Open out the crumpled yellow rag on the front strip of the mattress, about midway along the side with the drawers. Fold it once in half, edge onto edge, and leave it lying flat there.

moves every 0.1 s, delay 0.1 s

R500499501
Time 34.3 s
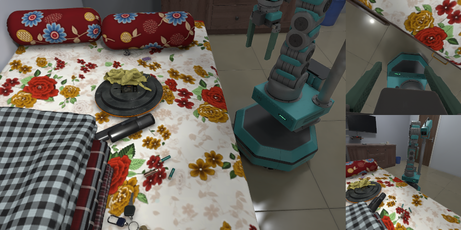C544 R570621447500600500451500587080e612558488

R500497501
R500490501e500491500
R500482501e500482500
R500477501e500478500
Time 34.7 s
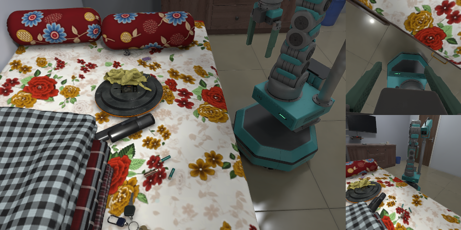C544 R570618447500600500451500587080e612557488

R500477501e500479500
R500481501e501480500
R500488501e501485500
hold
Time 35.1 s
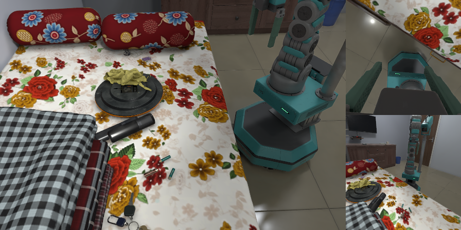C544 R570609447500600500451500587080e612547488

hold
hold
hold
R495501503500499500500
R489505506500497500500
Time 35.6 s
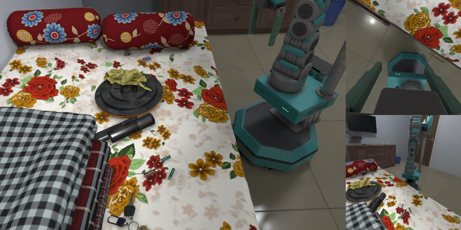C544 R570609447500600500451500587080e612546488

R479510510500494500500
R469513514500492501500
R461516517500490501500
R458518518500489501500
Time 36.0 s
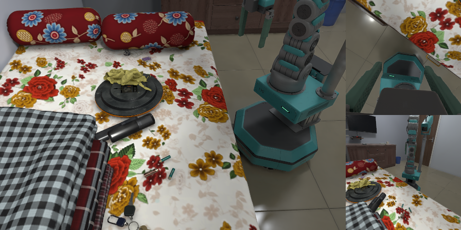C544 R561613451500600500444500583080e606547490

R457519519500489501500
R457519520500489502500
R456519520500489502500
R456518519500489502500
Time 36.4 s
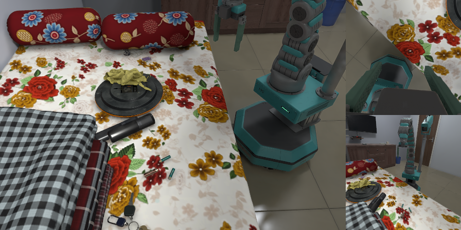C544 R542622459499600500431499572080e592552493

R456518519500489502500
R457519520500489501500
R457520519500488501500
R456518519500488502500
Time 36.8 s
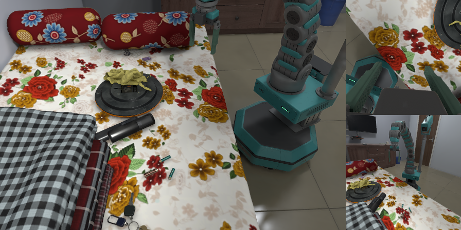C544 R523630467499600500420499559080e577558495

R456518519500489502500
R456519519500489502500
R456518519500489502500
R457519519501489502500
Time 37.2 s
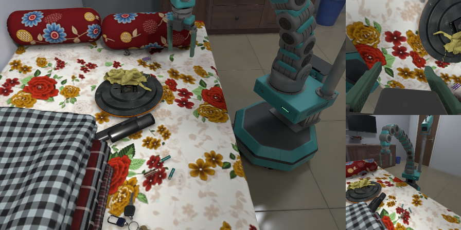C544 R504639475498600499410499544080e562566495

R456519518500489503500
R457519518500489502500
R460517518500490502500
R465515515501491502500
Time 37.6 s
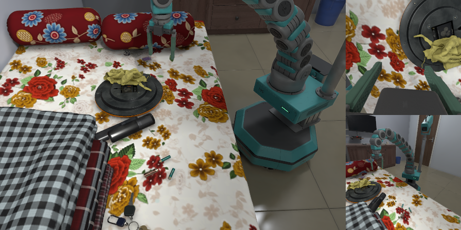C544 R485648483497600499404497529080e547578494

R475510511501493502500e478519497
R484505507500495501500e486511502
R494502503e493505502
hold
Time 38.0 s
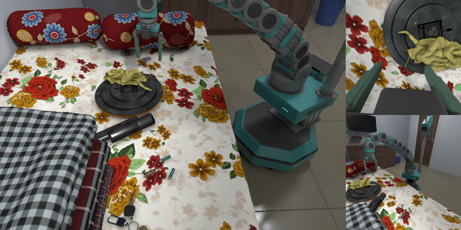C544 R474653488496600499402496518080e536587493

R500498499500500501500
hold
hold
hold
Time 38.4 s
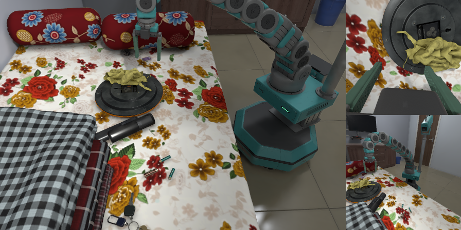C544 R473653488496600499402496518080e536587493

hold
R501498500
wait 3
R500501501500503500500
R500503501499505500497
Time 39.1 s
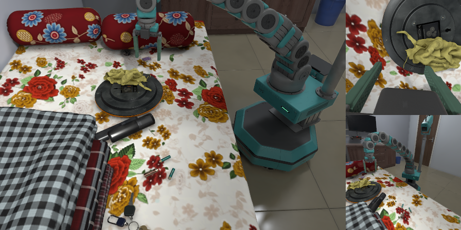C544 R473653488495600499402496518080e536587493

R499507501498509501500
R498510502498514501494
R498512503498517501500
R498513502497518502497
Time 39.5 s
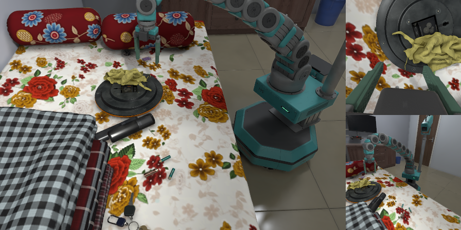C544 R472657489494600498406496535074e536588494

R498512501497518502500
R498513503497518501500
R497515502497518501500
R497513502497518502495
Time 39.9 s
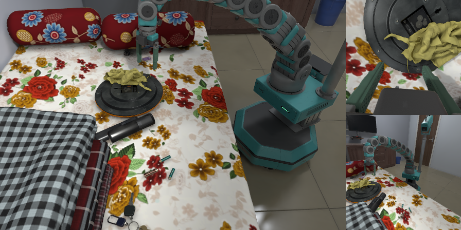C544 R471663490492600495419496559071e537589497

R497513502497518502500
R497513503497518502497
R498513502497518502500
R498512502498517501500
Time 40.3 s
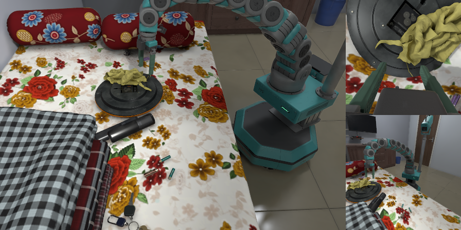C544 R470670490488599494439497579063e538591500

R497511502498516501500
R498512502497515501497
R499508502498511501500
R499504501499507501500
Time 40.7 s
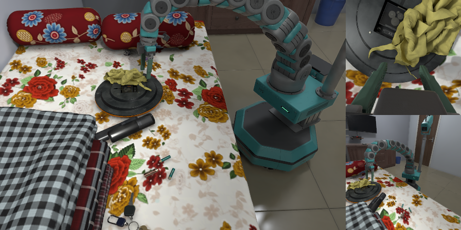C544 R468675491485599493459500591060e538593503

hold
hold
hold
R500504500
R500509499500500500495
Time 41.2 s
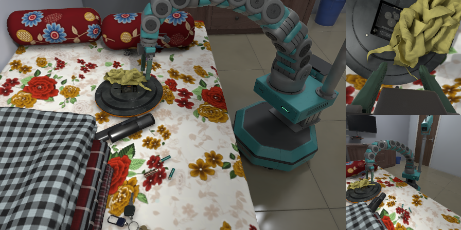C544 R468676491484599494463500593060e538593503

R500513499
R500514499500500501494
R500513498
R500510498
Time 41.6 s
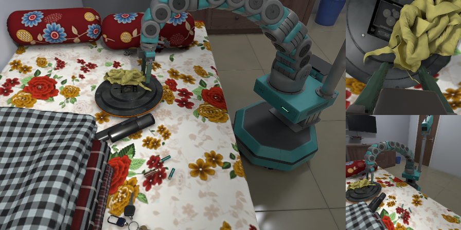C544 R468681491484598494463500593054e537595503

R500509499
hold
hold
hold
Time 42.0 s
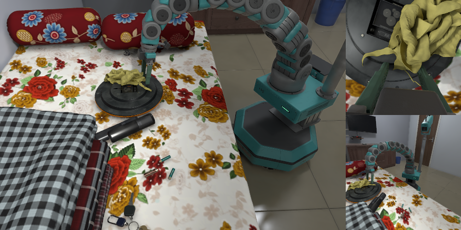C544 R468682491483598492463501593054e537596504

hold
R501508499502501499482
hold
hold
hold
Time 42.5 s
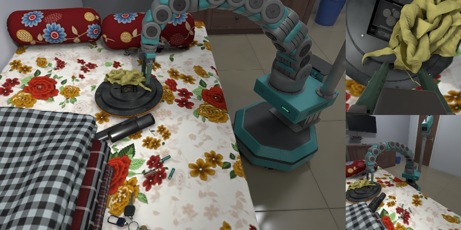C544 R468682491483598492463501593054e537596504

R499508502
hold
R499508503502500499490
R499508504502500499490
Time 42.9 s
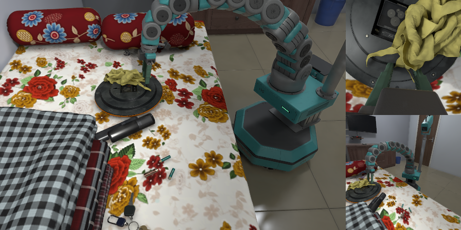C544 R468682489483598492463501593037e537596503

R500508503502500500490
R500508503502501500500
hold
hold
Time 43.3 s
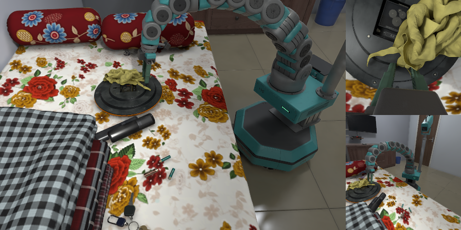C544 R468682490483598492463501593028e537596504

hold
R501508503502500499497
hold
hold
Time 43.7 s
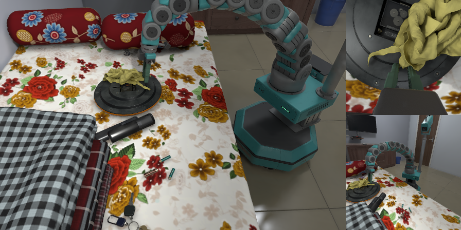C544 R468683490483598493463500593016e537596504

hold
hold
hold
R501499500500500500503
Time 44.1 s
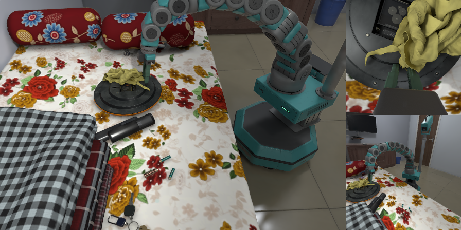C544 R468683490483598494463500593016e537596503

R500499500500500500503
R500500500500500500503
R501499500500500500503
hold
R501500501499500500497
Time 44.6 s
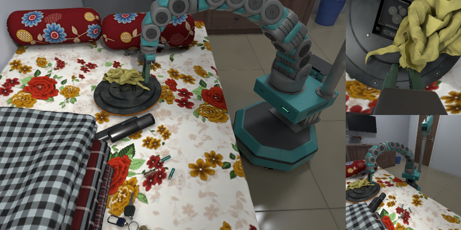C544 R468683490484599494463499593019e537596503

R500499500
R499496499500500500503
R498495499
R496495498
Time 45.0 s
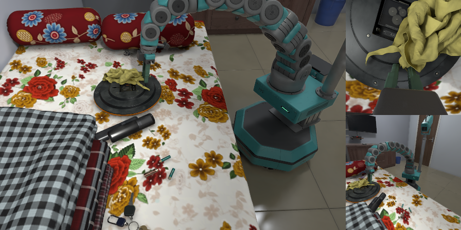C544 R467683490484599494463500593016e537596503

R495496498
R497497498500500501500
hold
hold
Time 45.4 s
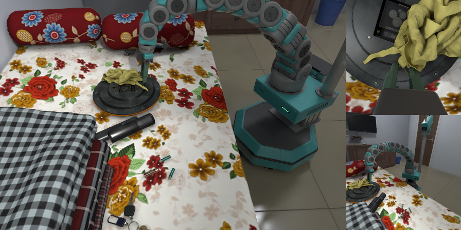C544 R466682489484598494463500593019e536597501

R500499500500500500490
hold
hold
hold
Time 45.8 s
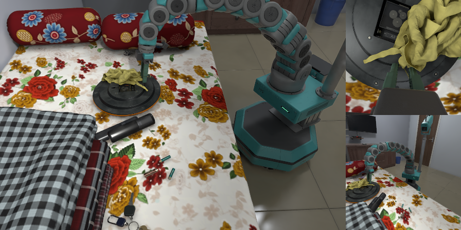C544 R466682489484599494463500593019e536597501

hold
hold
R500499501500500501495
hold
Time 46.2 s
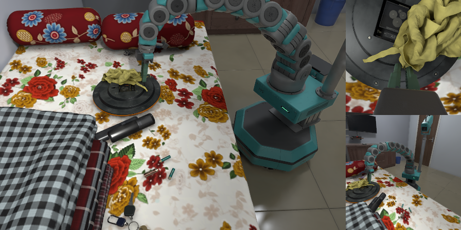C544 R466682489484598494463499593004e536597501

R501499500
hold
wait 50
R501493498
R501484496
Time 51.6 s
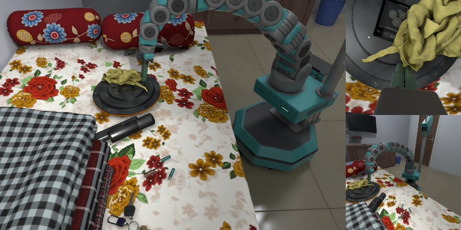C544 R466682490483598494463499593002e536596501

R502472493500500499500
R503463490501500499500
R503458488
R504457487501500499500
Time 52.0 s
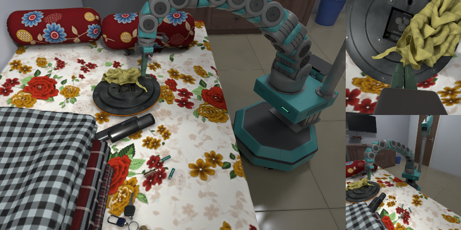C544 R466671486484598495463499593002e538592498

R506457486
R510458485501500499500
R517458483501499500500
R521459480500498502500
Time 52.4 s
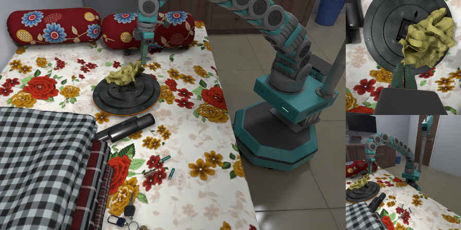C544 R469652480484599496463498593002e540585490

R527459479499497502500
R530460478498496503500
R532462478498496503500
R533462477498496502500
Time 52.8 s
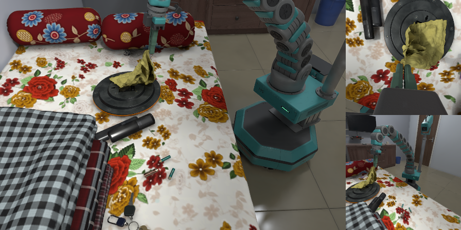C544 R480634471480598494459497591002e552573489

R532463477498496502500
R532462478498497503500
R531464479499497503500
R527468480499496502500
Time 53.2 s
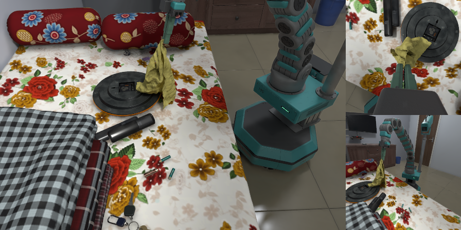C544 R494618461476597491455497589002e566562488

R520477486
R513486493499499500500
R506493497
hold
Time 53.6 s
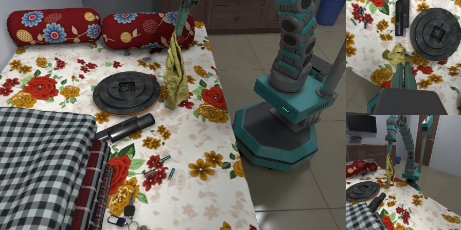C544 R503607454474596489452497587002e574557486

hold
hold
R500499501
hold
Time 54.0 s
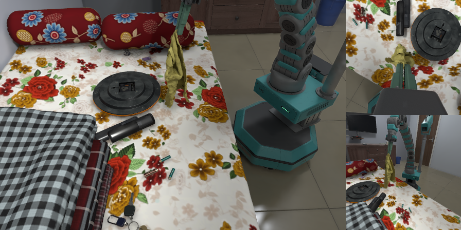C544 R504607454474596488451498587002e574557485

hold
R500499502
hold
hold
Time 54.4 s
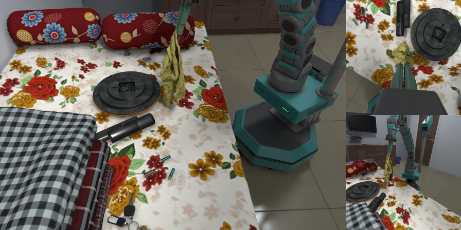C544 R504607454474596488451498587002e574557486

hold
hold
hold
hold
